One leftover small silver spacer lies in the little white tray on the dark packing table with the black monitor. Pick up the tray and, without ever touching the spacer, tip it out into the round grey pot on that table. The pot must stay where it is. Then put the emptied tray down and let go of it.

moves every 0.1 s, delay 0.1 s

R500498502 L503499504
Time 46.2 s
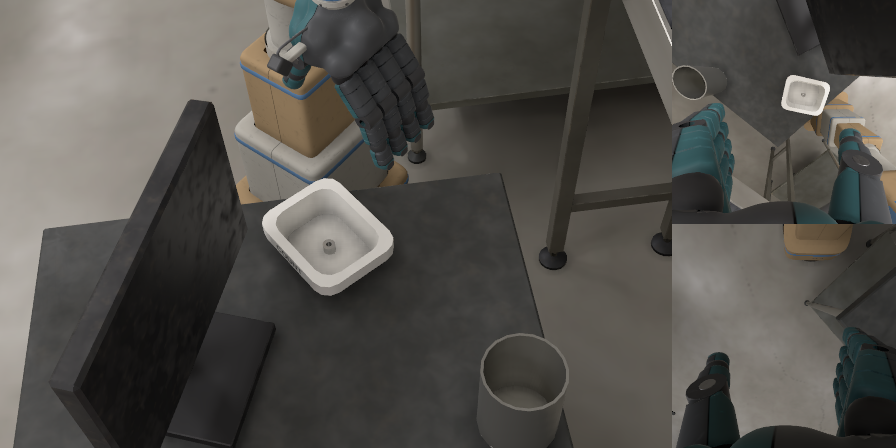C552 R302767528499600500577501436156t500404681i543593684m514593684r486593684l457593684e344730594 L487713465500600501423499564157t500597680i543407683m514407683r486407683l457407683e555671508

R500496502 L503496504
R501489502e500486496 L503490504e497503494
R501481502e501477496 L503481504e497493495
R500473502e500471495 L504474504e496490493
R501473503e499471495 L504472504e494496490
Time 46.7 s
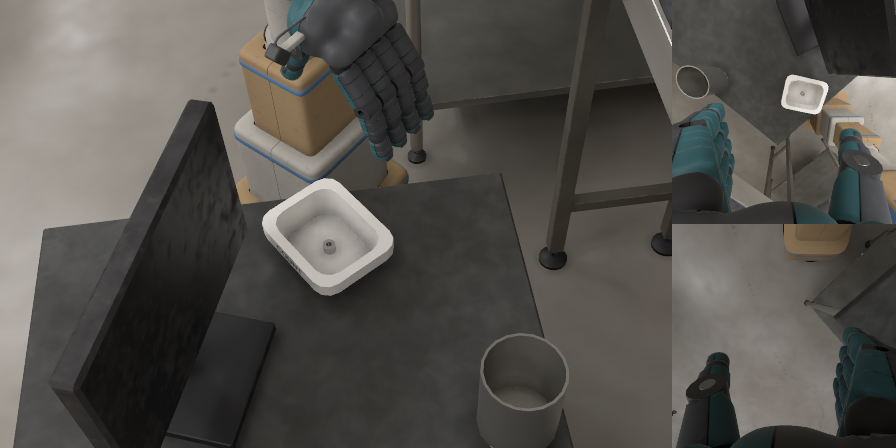C552 R301762527499600500577501436156t500404681i543593684m514593684r486593684l457593684e344726594 L487708465500600501423499564157t500597680i543407683m514407683r486407683l457407683e555667508

R500475502e500472495 L503475504e494496491
R500477501e500473495 L502478503e495494492
R500482502e501475496 L503483503e497492494
R501489502e502482496 L503490504e498496496
hold
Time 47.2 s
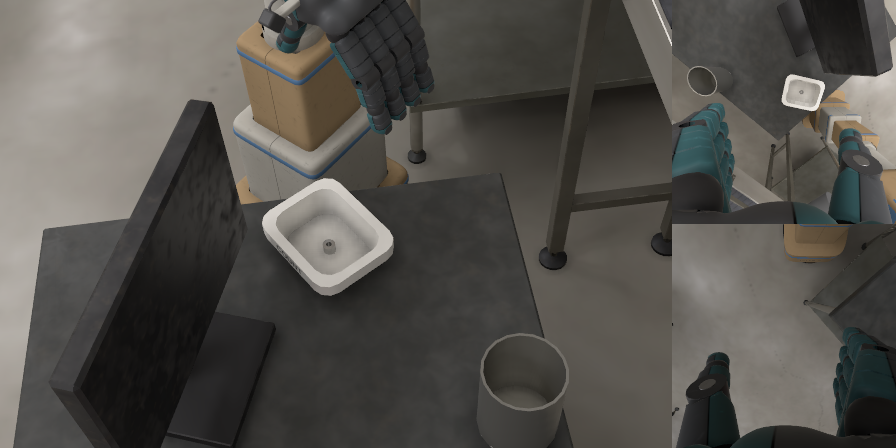C552 R301750527499600500577501436156t500404681i543593684m514593684r486593684l457593684e344714594 L488696465500600501423499564157t500597680i543407683m514407683r486407683l457407683e554657507

hold
hold
hold
L501506504500498500500t500499500i500501500m500501500r500501500l500501500
L498516506500495501500t500493500i500507500m500507500r500507500l500507500
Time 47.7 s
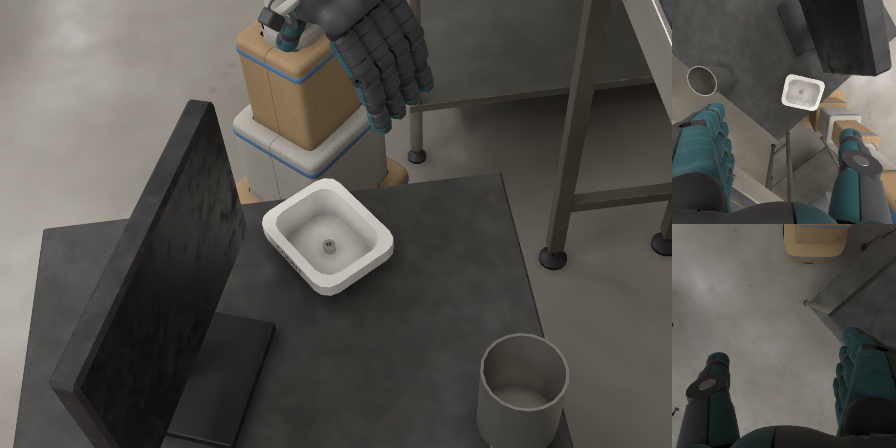C552 R302751527499600500577501436156t500404681i543593684m514593684r486593684l457593684e344713594 L487697465500600501423499564157t500597680i543407683m514407683r486407683l457407683e555655508

L495527507500492502500t500488500i500512500m500512500r500512500l500512500
L494533508499489502500t500488500i500512500m500512500r500512500l500512500
L493538509499487502500t500490500i500511500m500511500r500511500l500511500
L494540510499487503500t500490499i500511500m500511500r500511500l500511500
L495541511500487504500t500490500i500511500m500511500r500511500l500511500
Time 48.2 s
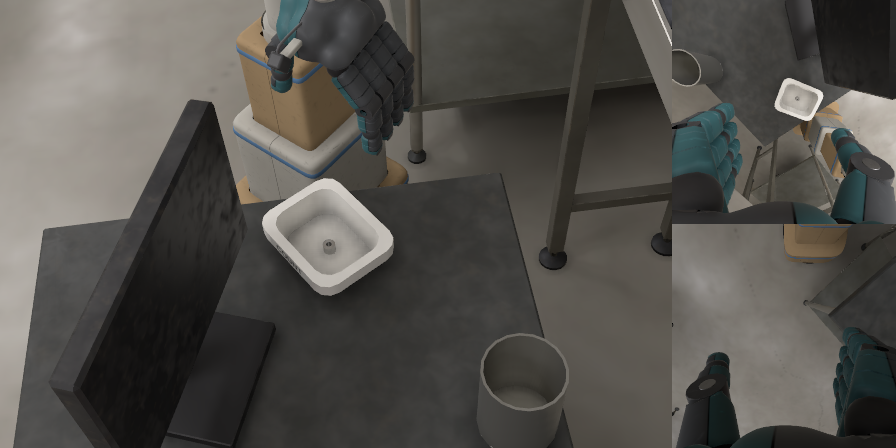C552 R302750528499600500577501436156t500404681i543593684m514593684r486593684l457593684e344713594 L483714467497600501413497549137t500584681i543421684m514421684r486421684l457421684e556659508

L496541511499487504500t500490500i500511500m500511500r500511500l500511500
L496542512499487504500t500490500i500511500m500511500r500511500l500511500
L497541513499486504500t500490500i500511500m500511500r500511500l500511500
L499541514499486505500t500490500i500511500m500511500r500511500l500511500
L501540514499486505500t500490500i500511500m500511500r500511500l500511500
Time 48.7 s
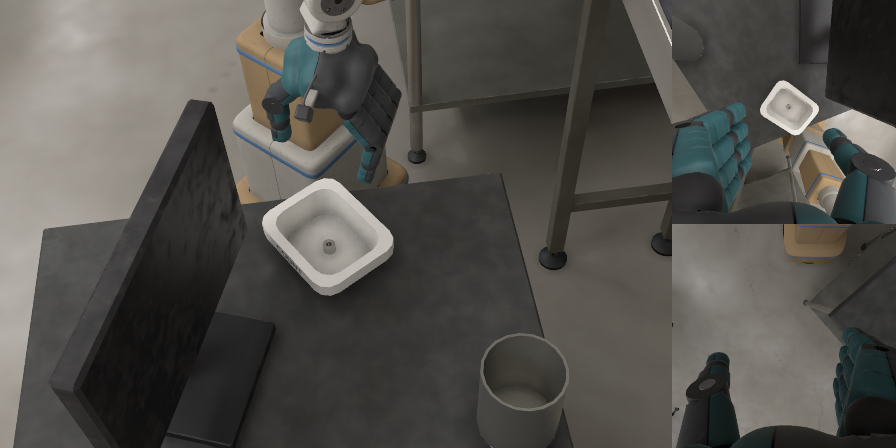C552 R302750528499600500577501436156t500404681i543593684m514593684r486593684l457593684e344713594 L479738472491600499404491525108t500571681i543437684m514437684r486437684l457437684e560667510

L502539516499486506500t500490500i500511500m500511500r500511500l500511500
L503539516499486506500t500490500i500511500m500511500r500511500l500511500
L506538517499486506500t500490500i500512500m500512500r500512500l500512500
L507537518498486507500t500490500i500512500m500512500r500512500l500512500
L509534518498486507500t500489500i500512500m500512500r500512500l500512500
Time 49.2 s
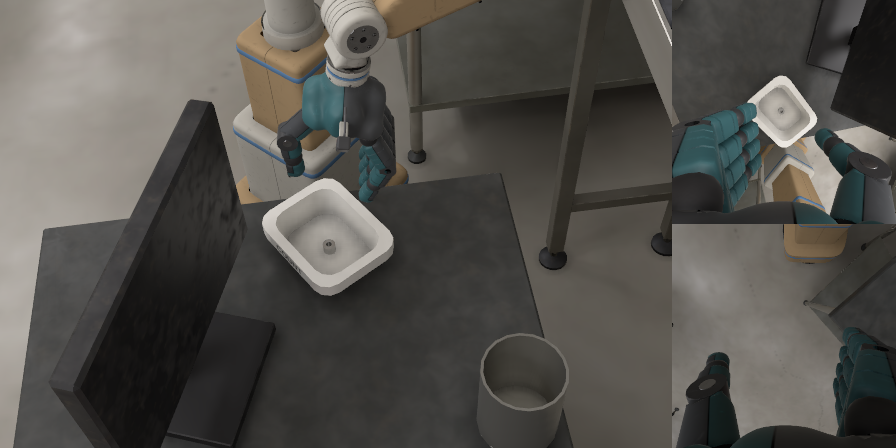C552 R302750528499600500577501436156t500404681i543593684m514593684r486593684l457593684e344713594 L480761480481598494402481499079t500558681i543453684m514453684r486453684l457453684e566676516

L510532518499486507500t500489500i500511500m500511500r500511500l500511500
L511530518499486507500t500489500i500506500m500506500r500506500l500506500
L513529519499486507500t500488499i500505499m500505499r500505499l500505499
L514527520499486508500t500488499
L515525520499486508500t500497499i500503499m500503499r500503499l500503499
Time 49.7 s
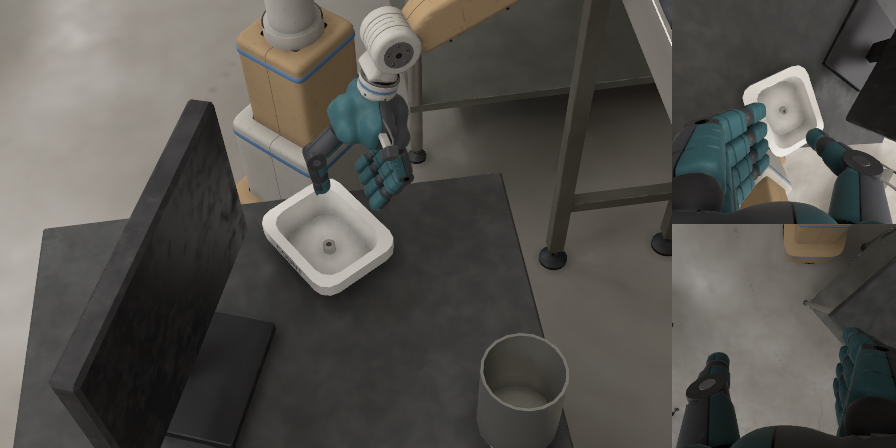C552 R302750528499600500577500436156t500404681i543593684m514593684r486593684l457593684e344712594 L485779489470594485409467474054t500545681i543465684m514465684r486465684l457465684e574685529

L516523520499487508500t500492498i500505499m500505499r500505499l500505499
L517521520499487508500t500496500i500501500m500501500r500501500l500501500
L517519519498487507500t500494499i500501500m500501500r500501500l500501500
L517516518498487507500t500488498i500503500m500503500r500503500l500503500
L513512515499490506500t500500501i500499500m500499500r500499500l500499500
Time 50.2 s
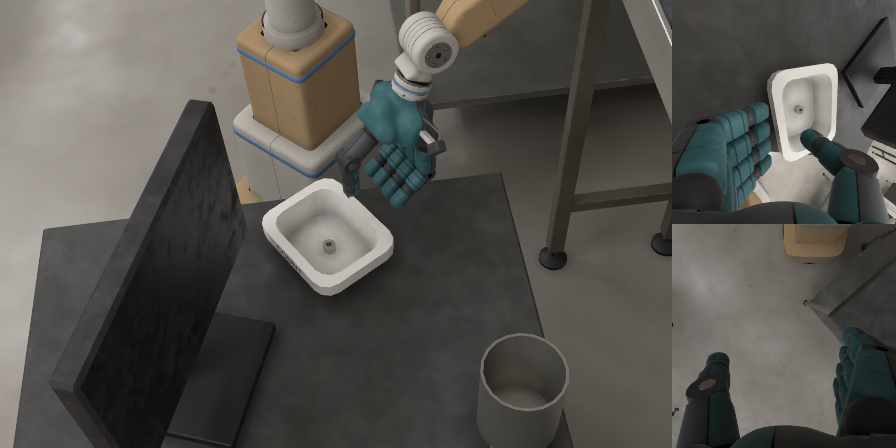C552 R302750528499600500577500436156t500404681i543593684m514593684r486593684l457593684e344712594 L493792498462589474424454454043t500537680i543468683m514468683r486468683l457468683e582693550

L510507512499493504500t500500501i500498501m500498501r500498501l500498501
L505503507
L502499503500499500500
Li500499500m500499500r500499500l500499500
Lt500501500
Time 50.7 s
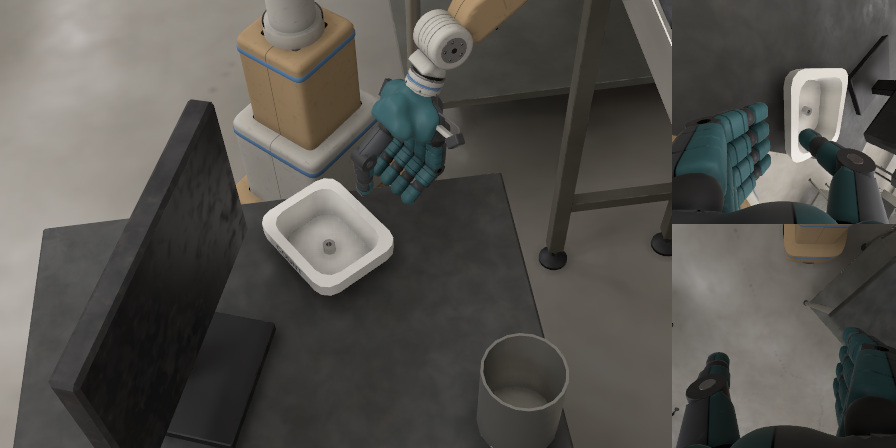C552 R302750528499600500577501436156t500404681i543593684m514593684r486593684l457593684e344712594 L497795502460586470431449448043t500535680i543467684m514467684r486467684l457467684e584697561

R500498503
hold
L500497503
L500497504
L501497503
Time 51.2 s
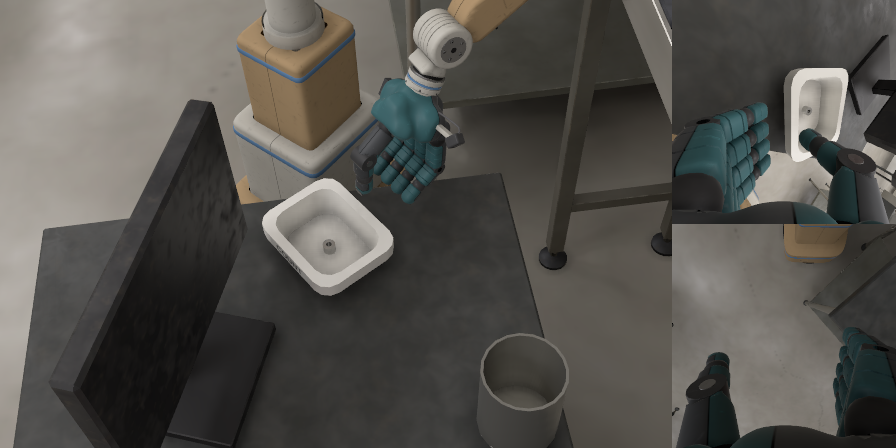C552 R302750528499600500577501436156t500404681i543593684m514593684r486593684l457593684e344712594 L497795502460586470431450448044t500536680i543467684m514467684r486467684l457467684e584696561

hold
hold
hold
L493500497500499500500
L486504493
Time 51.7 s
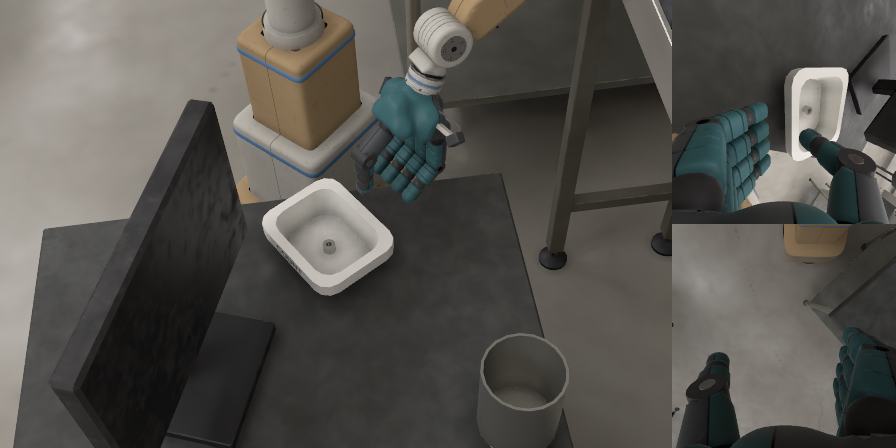C552 R301750528499600500577501436156t500404681i543593684m514593684r486593684l457593684e344712594 L497795502460587470431450448044t500536680i543467684m514467684r486467684l457467684e584695561

L483513491500499500500
L484520491
L486520493
L490517495
L493514497
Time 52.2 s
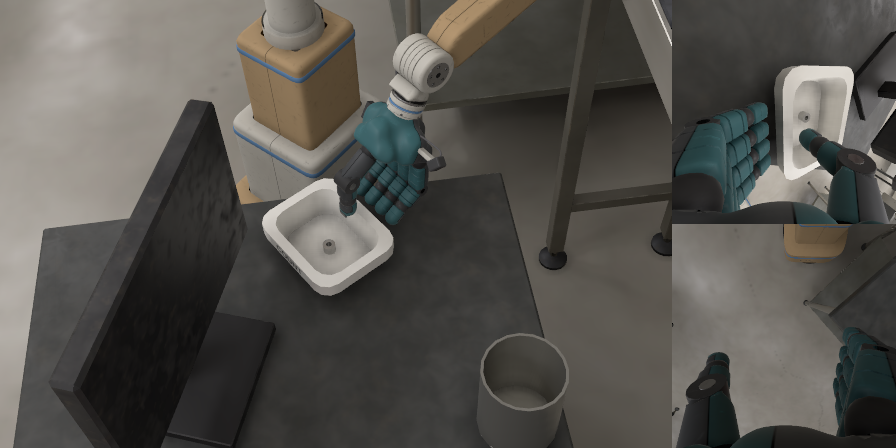C552 R301750528499600500577501436156t500404681i543593684m514593684r486593684l457593684e344712594 L489804497460586469431450447044t500536680i543467684m514467684r486467684l457467684e575718568

L494511497
L497506499
hold
hold
L500498501
Lt500497500i500503500m500503500r500503500l500503500
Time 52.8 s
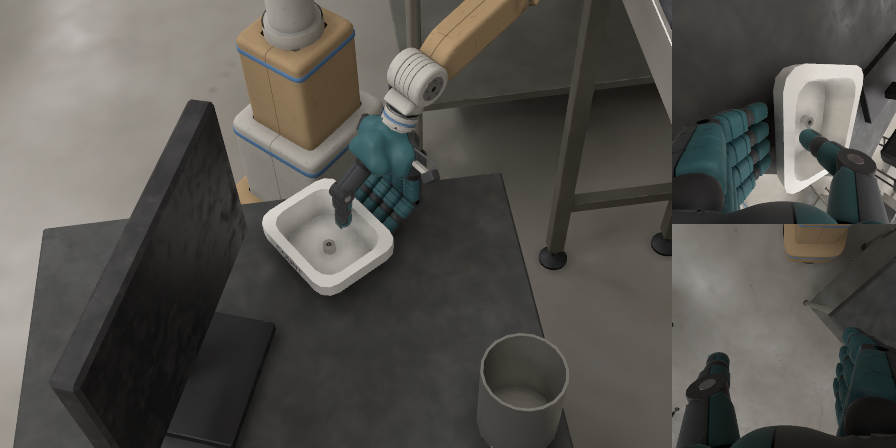C552 R302750528499600500577501436156t500404681i543593684m514593684r486593684l457593684e344712594 L487808496460587469431450447044t500536680i543467684m514467684r486467684l457467684e570726571

Lt500495500i500505500m500505500r500505500l500505500
Li500505500m500505500r500505500l500505500
Lt500495500i500505500m500505500r500505500l500505500
Lt500495500i500505500m500505500r500505500l500505500
Lt500495500i500505500m500505500r500505500l500505500
Lt500495500i500505500m500505500r500505500l500505500
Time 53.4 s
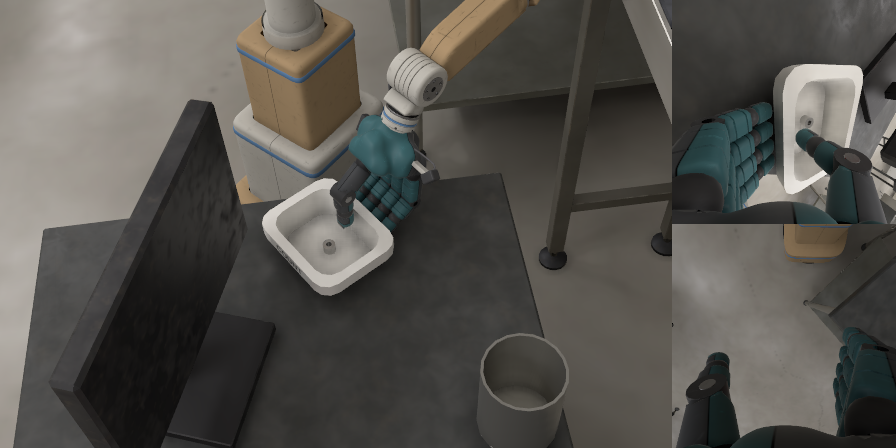C552 R301750528499600500577501436156t500404681i543593684m514593684r486593684l457593684e344712594 L487808496460587469431450447031t500530680i543474683m514474683r486474683l457474683e570727571

Lt500495500i500505500m500505500r500505500l500505500
Lt500495500i500505500m500505500r500505500l500505500
Lt500495500i500505500m500505500r500505500l500505500
Lt500501500i500505500m500505500r500505500l500505500
Lt500496498i500501499m500501499r500501499l500501499
Lt500487495i500504498m500504498r500504498l500504498
Lt500478491i500507497m500507497r500507497l500507497
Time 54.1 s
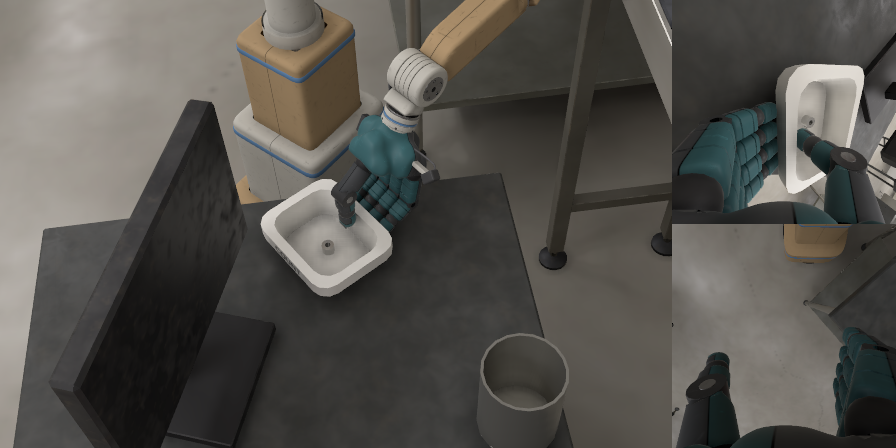C552 R302750528499600500577501436156t500404681i543593684m514593684r486593684l457593684e344712594 L487809496460587470431450447020t500527681i543481684m514481684r486481684l457481684e570727571

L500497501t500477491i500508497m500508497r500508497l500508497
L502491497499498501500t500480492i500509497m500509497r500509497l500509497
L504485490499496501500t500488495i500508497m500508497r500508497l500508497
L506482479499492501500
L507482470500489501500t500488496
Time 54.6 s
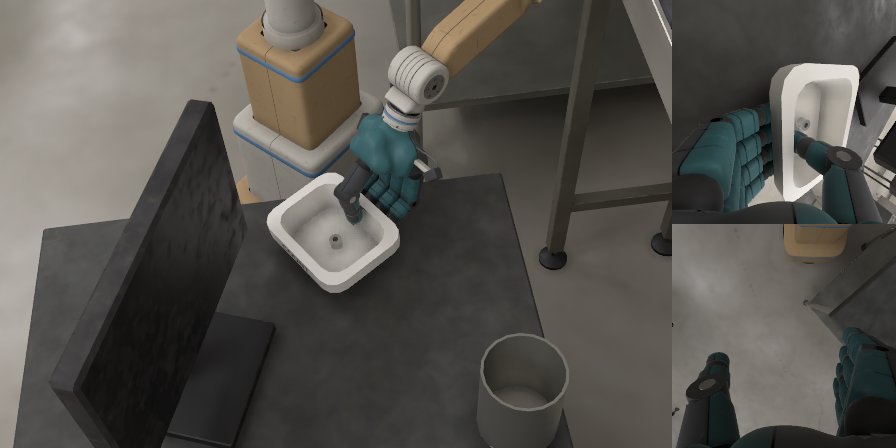C552 R301750528499600500577501436156t500404681i543593684m514593684r486593684l457593684e344712594 L488806493461586468433449446005t500515676i543484682m514484682r486484682l457484682e572724568

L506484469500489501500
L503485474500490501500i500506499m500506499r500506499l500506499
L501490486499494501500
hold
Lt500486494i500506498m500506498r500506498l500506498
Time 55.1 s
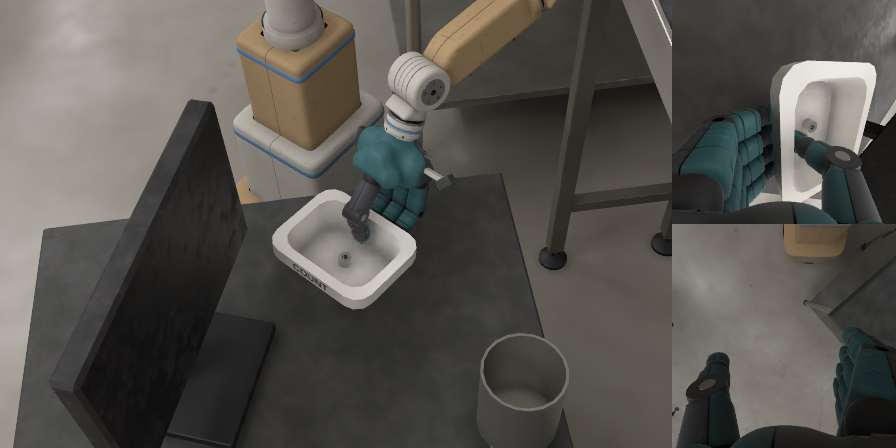C552 R301750527499600500577501436156t500404681i543593684m514593684r486593684l457593684e344712594 L490799479465586463444449434002t500515677i543487682m514487682r486487682l457487682e574717555

hold
L501497501500499500500
L503494494501497500500
L505489486502495500500
L507483478503491500500
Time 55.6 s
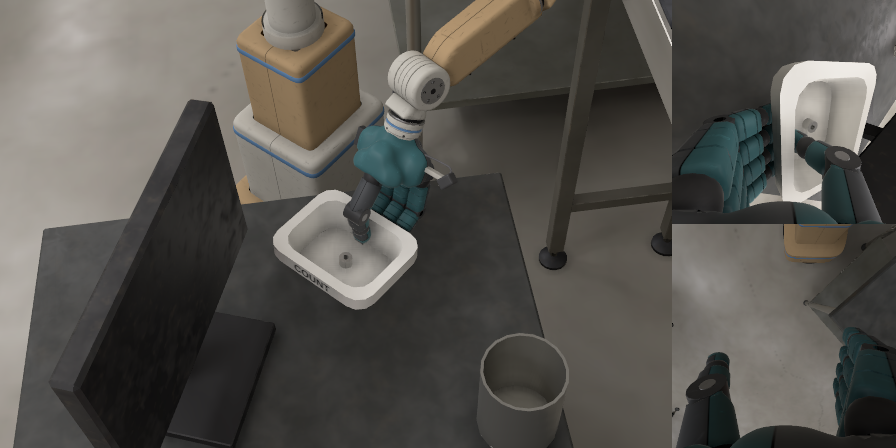C552 R301750528499600500577501436156t500404681i543593684m514593684r486593684l457593684e344712594 L491798478466586462446449433002t500515678i543488682m514488682r486488682l457488682e574716554

L509477472504488499500
L512473467505486499500
L513470464505484499500
L513467463504483500500
L513466464504483501500
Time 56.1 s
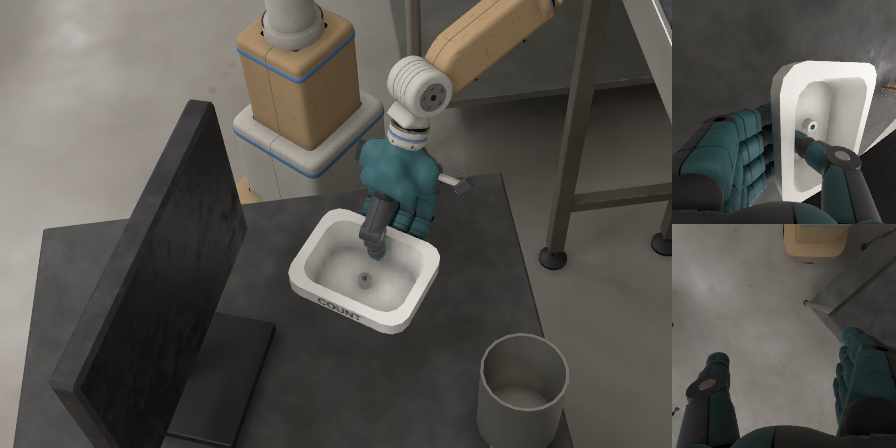C552 R302750527499600500577501436156t500404681i543593684m514593684r486593684l457593684e344712594 L496788462476590464462457418002t500515678i543488682m514488682r486488682l457488682e574700536

L514467466504483502500
L513467468504483503500
L513467471504483504500
L513467473504483504500
L512469475504484505500
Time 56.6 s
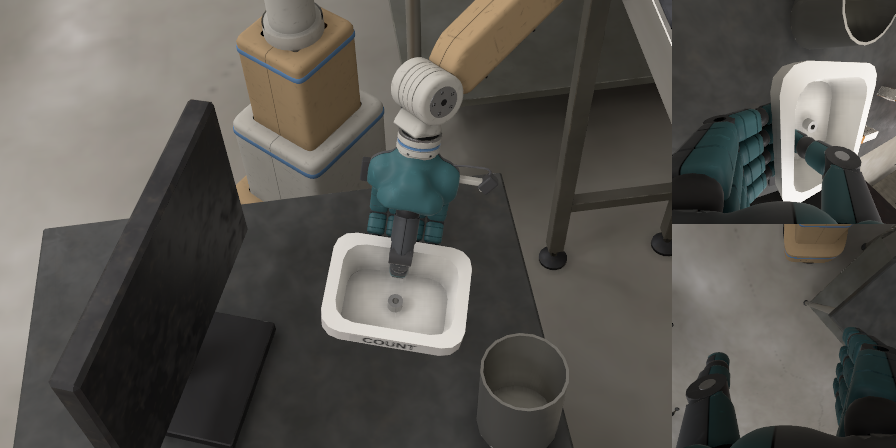C552 R301750528499600500577501436156t500404681i543593684m514593684r486593684l457593684e344713595 L503772443483592466492464407002t500515678i543488682m514488682r486488682l457488682e570681522

L511471477505485507500
L511473480505486509500
L511474483505487510500
L510476485505487510500
L509478487505488511500
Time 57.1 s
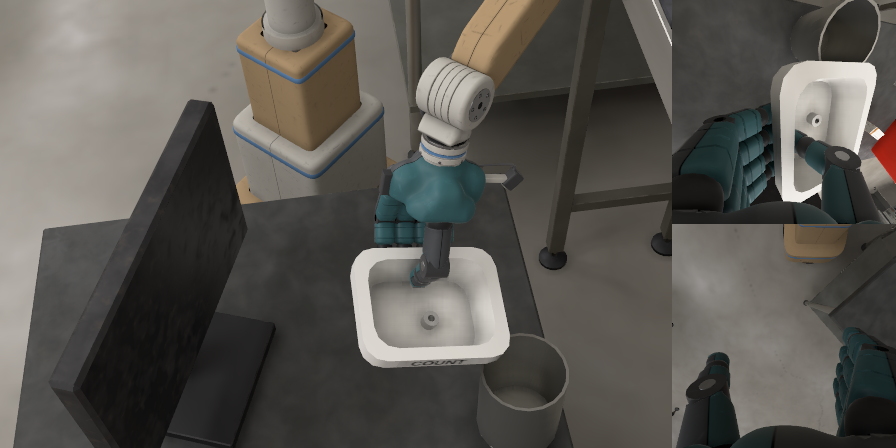C552 R301750528499600500577501436156t500404681i543593684m514593684r486593684l457593684e344713595 L509758430479593471523476406002t500515678i543488682m514488682r486488682l457488682e566670517

L509481488505488512500
L509482489505489513500
L509483490505489513500
L509483490504490513500
L509484491503490514500
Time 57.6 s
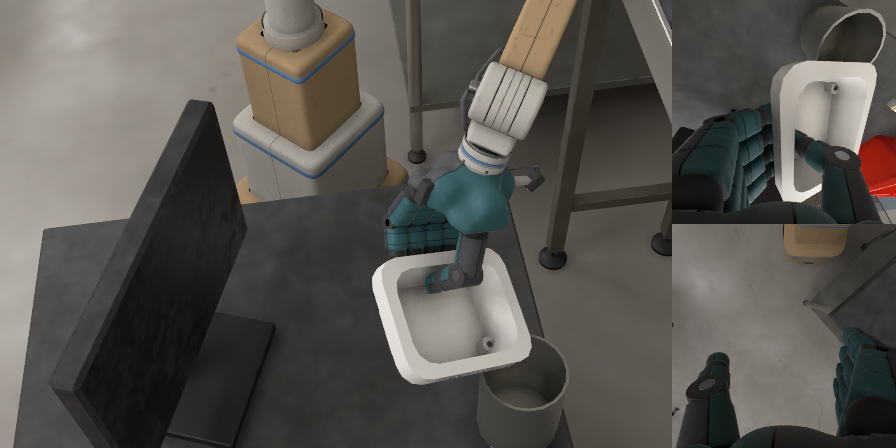C552 R301750528499600500577501436156t500404681i543593684m514593684r486593684l457593684e344713595 L513749421463590475547495412002t500515678i543488682m514488682r486488682l457488682e565670516

L509486493503491514500
L509487495502492513500
L507489496502493511500
L506491498501495508500
L504493500500497506500
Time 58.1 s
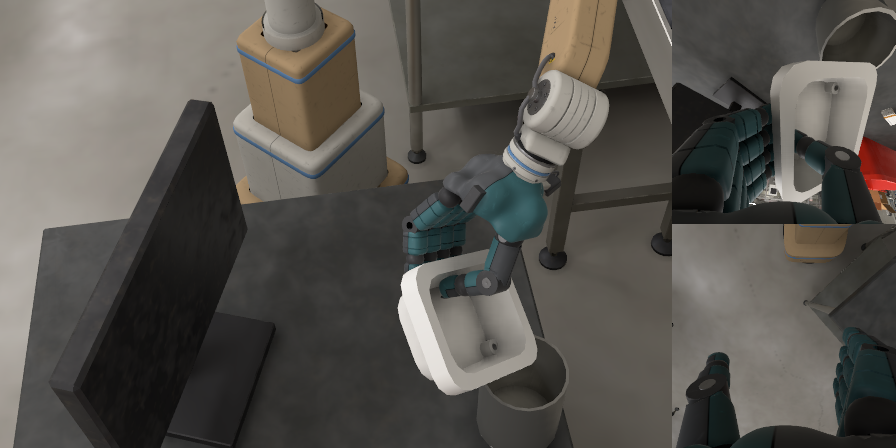C552 R302750528499600500577501436156t500404681i543593684m514593684r486593684l457593684e344713595 L517744416447580473560513421002t500515678i543488682m514488682r486488682l457488682e565673515

L503495502
hold
hold
hold
Lt500487495i500507498m500507498r500507498l500507498
hold
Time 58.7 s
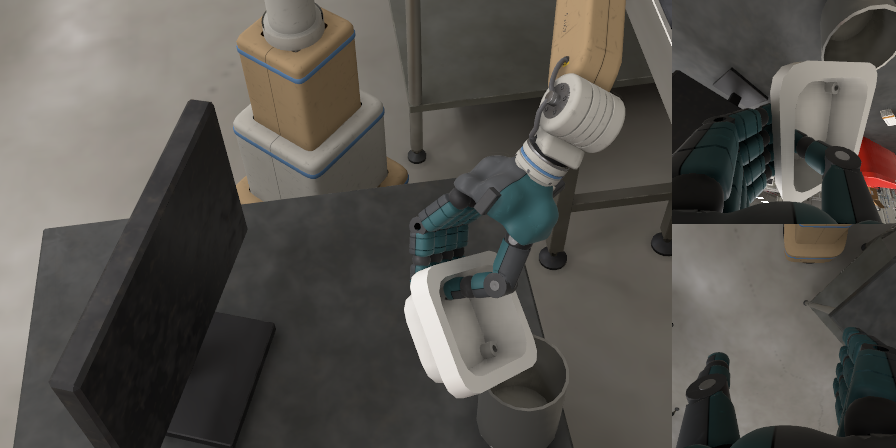C552 R301750528499600500577501436156t500404681i543593684m514593684r486593684l457593684e344713595 L518742414443577472561517423002t500515678i543488682m514488682r486488682l457488682e565675515

L501496506
hold
Lt500485494
hold
hold
L502495503500498503500
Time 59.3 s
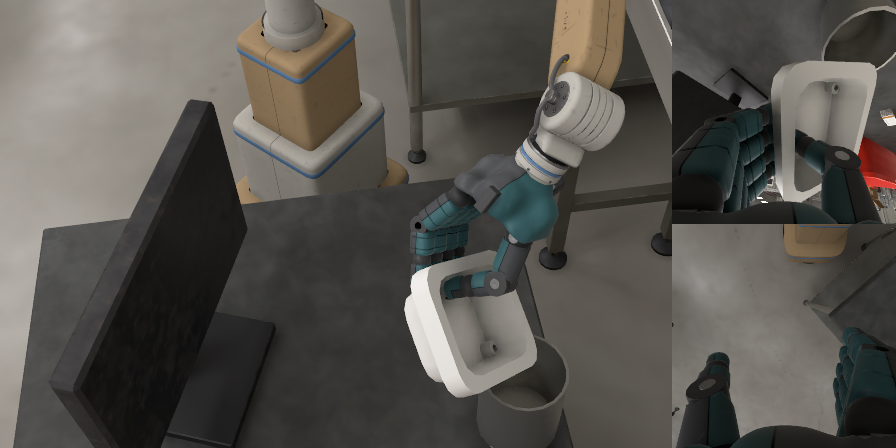C552 R301750528499600500577501436156t500404681i543593684m514593684r486593684l457593684e344713595 L518742415443577472561517423002t500516678i543488682m514488682r486488682l457488682e565674516

L504494501501496507500
L507492499501495511500
L509490498500494513500
L511490498500493515500
L512490498500493516500
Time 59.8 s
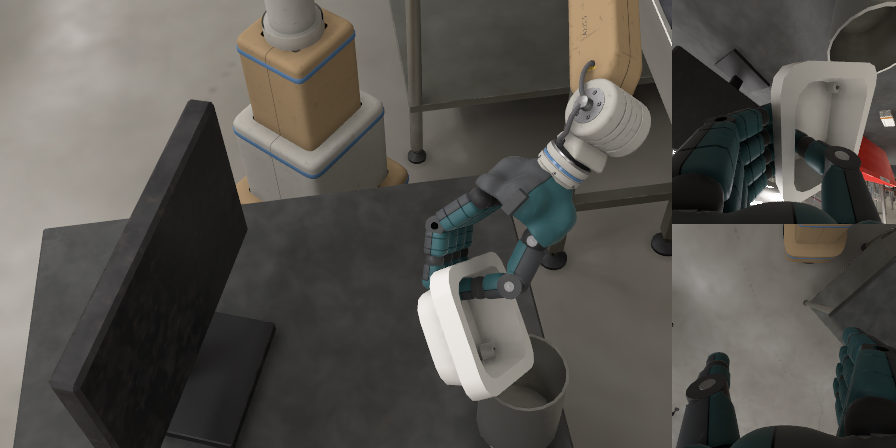C552 R302750528499600500577501436156t500404681i543593684m514593684r486593684l457593684e344713595 L521740412433567468564529428002t500516678i543488682m514488682r486488682l457488682e565677516

L512491498500493517500
L513491498500492517500
L514493499499492516500
L515493500499493516500
L516494502498493516500
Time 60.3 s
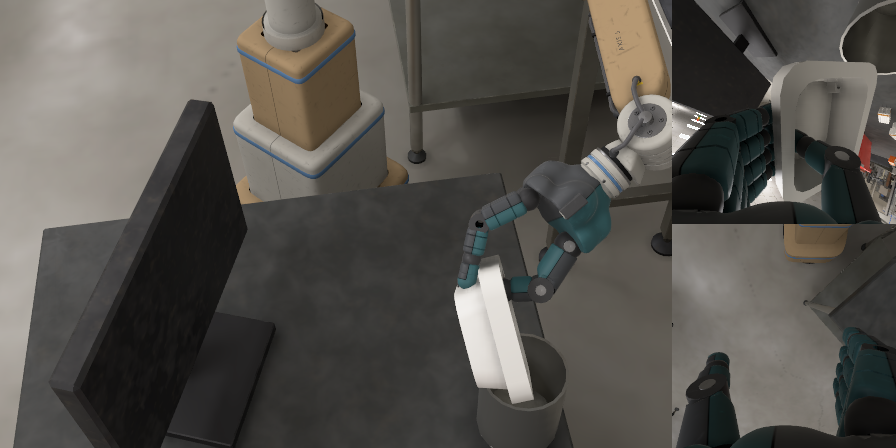C552 R301750528499600500577501436156t500404681i543593684m514593684r486593684l457593684e344713595 L529736409421545457561548437002t500516678i543488682m514488682r486488682l457488682e566685518

L515495502498493515500
L514496503498493514500
L511496503498494512500
L511497504498495511500
L510497504497495511500
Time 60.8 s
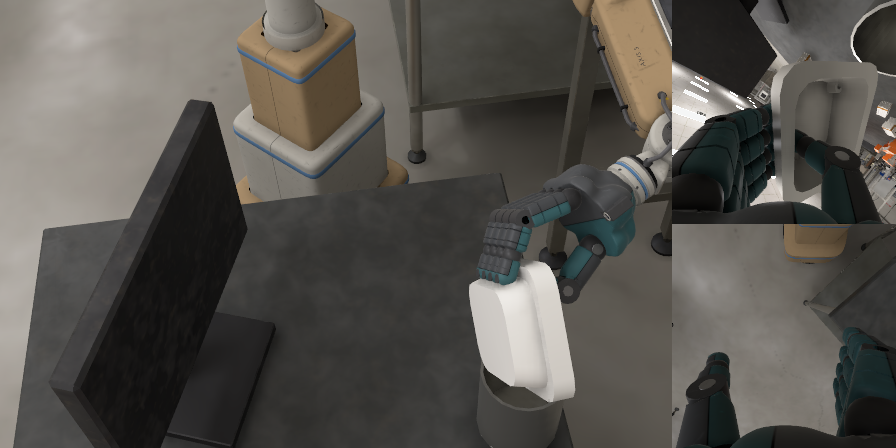C552 R302750528499600500577501436156t500404681i543593684m514593684r486593684l457593684e344712595 L536735409418522447554562443002t500516678i543488682m514488682r486488682l457488682e566693520

L510498505497494511500
L511498506497494512500
L511497506497495512500
L509498506497495511500
L508498506497495511500
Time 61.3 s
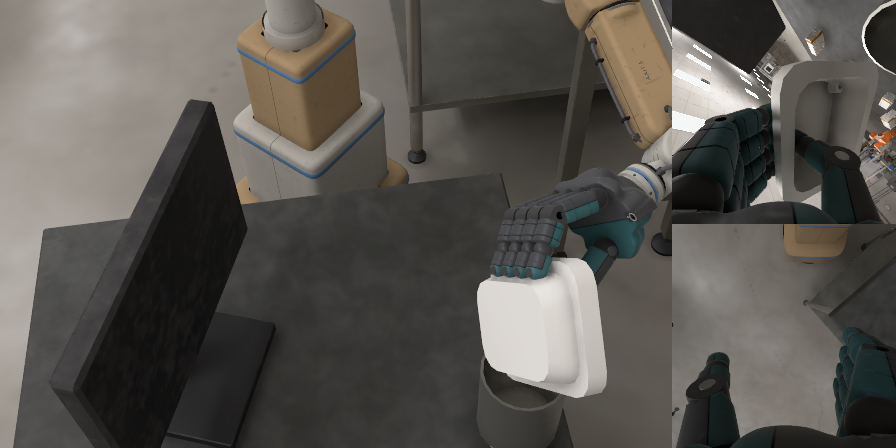C552 R302750528499600500577501436156t500404681i543593684m514593684r486593684l457593684e344712595 L543735409421502438546570445002t500516678i543488682m514488682r486488682l457488682e565701522

L509498507497495510500
L508498506497496508500
L505497506498497506500
hold
hold
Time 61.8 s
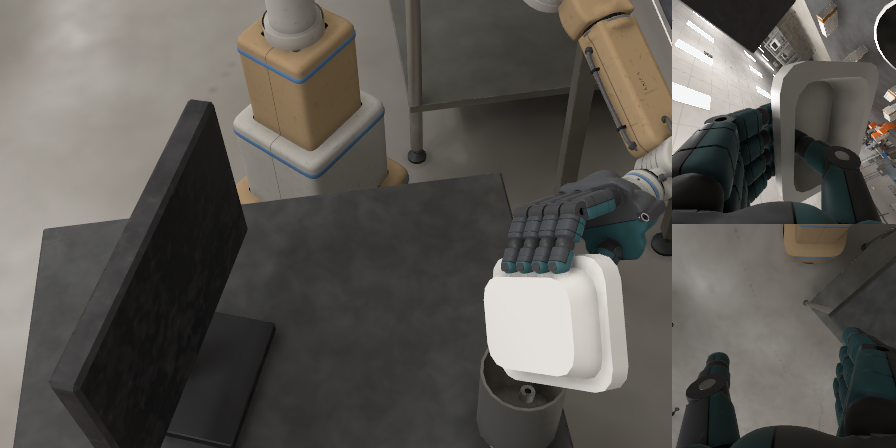C552 R302750528499600500577501436156t500404681i543593684m514593684r486593684l457593684e344712595 L547736411427489433539574445002t500516678i543488682m514488682r486488682l457488682e563707524

hold
L499497503
hold
hold
L499496504
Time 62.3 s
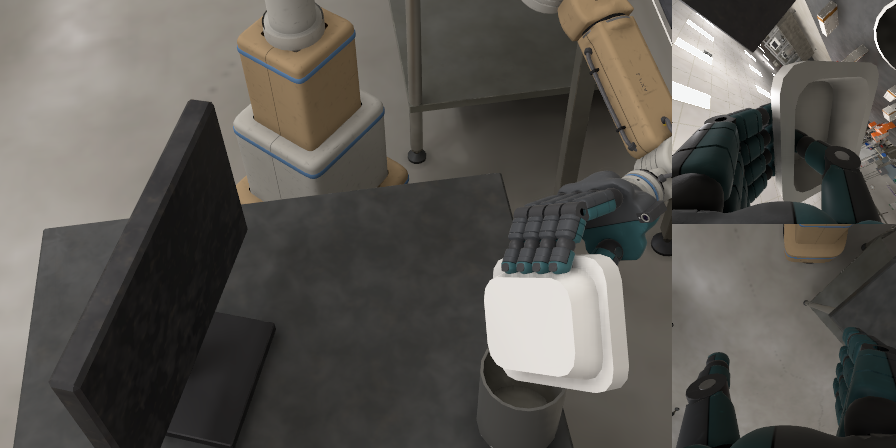C552 R301750528499600500577501436156t500404681i543593684m514593684r486593684l457593684e344712595 L547736411427489433539574445002t500516678i543488682m514488682r486488682l457488682e563707524

hold
Lt500486495i500507497m500507497r500507497l500507497
hold
L496496505499501499500
L491496508497503497500
L485497512495505494500
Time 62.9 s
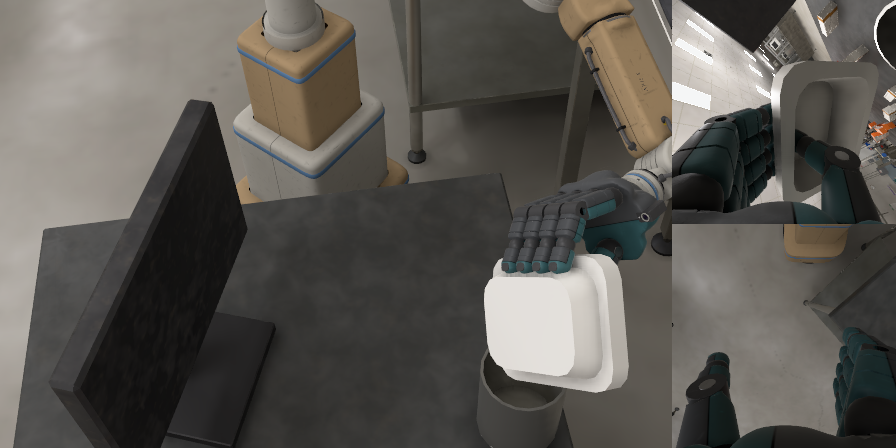C552 R302750528499600500577501436156t500404681i543593684m514593684r486593684l457593684e344712595 L547736411426489433539574445002t500516678i543488682m514488682r486488682l457488682e563707524

L478498516493507490500
L473499519492510488500
L472499521491511487500
L473501520491511487500
L473504520491511487500
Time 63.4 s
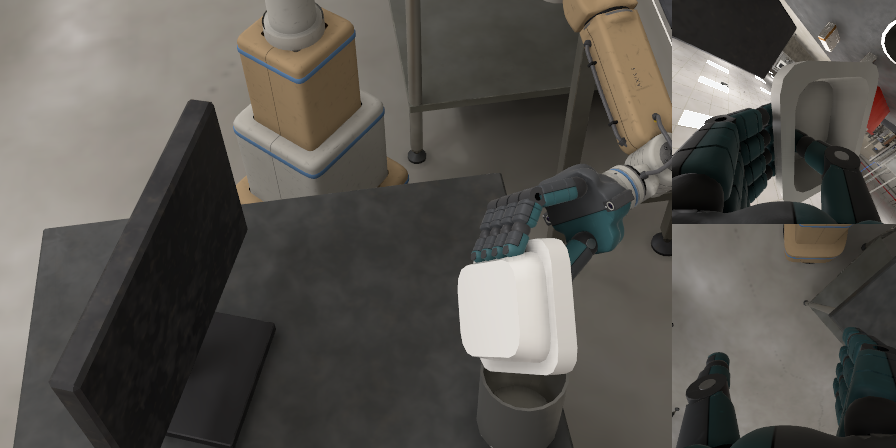C552 R301750528499600500577501436156t500404681i543593684m514593684r486593684l457593684e344712595 L535737418416496445542559431002t500516679i543488682m514488682r486488682l457488682e566704526

L474508521492511487500
L476510521492510486500
L478513520492510486500
L479515520492510486500
L480516519492510486500
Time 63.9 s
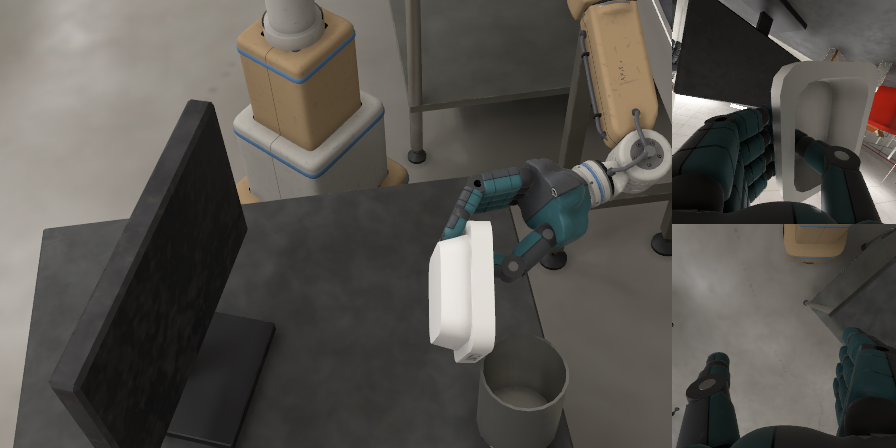C552 R301750528499600500577501436156t500404681i543593684m514593684r486593684l457593684e344712595 L521743427408511462539537416002t500516679i543488682m514488682r486488682l457488682e569700527

L481518519491510486500
L482519519491509486500
L482520520492509485500
L483519520492509485500
L484520519492510486500
